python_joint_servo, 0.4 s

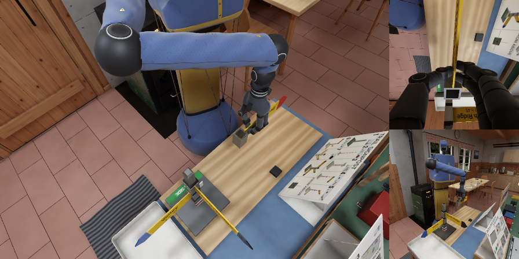R joints 94 17 -107 110 -80 -9 158, 677 5 1069, 12 -12 -99, 90 43 6, 0, tips 0 -11 175, 15 9 178, -15 9 177. Torso joints 917. Base. Camera 1137 -294 1922, -52 8 -85, 30 95 -10
arm.servo_j([1.645, 0.297, -1.876, 1.924, -1.404, -0.155, 2.756])
arm.gripper.move(0.000)
arm.move_thumb(0.000, -0.011, 0.175)
arm.move_index(0.015, 0.009, 0.178)
arm.move_middle(-0.015, 0.009, 0.177)
torso.move(0.917)
base.move(0.000, 0.000, 0.000)

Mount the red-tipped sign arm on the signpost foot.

arm.servo_j([1.761, 0.395, -1.860, 1.946, -1.422, -0.047, 2.669])
arm.move_thumb(0.000, 0.014, 0.161)
arm.move_index(0.015, -0.012, 0.168)
arm.move_middle(-0.015, -0.011, 0.167)
torso.move(0.923)
